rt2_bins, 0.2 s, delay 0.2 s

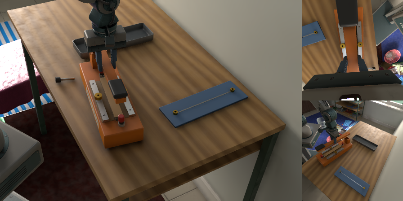R 433 -177 174, 0 0 -100, -77 64 -1, 30. Base. Camera -326 -757 909, 64 36 -68, 52 -86 4

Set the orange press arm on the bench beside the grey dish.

0 146 166 128 128 128 128 255 128 128 128
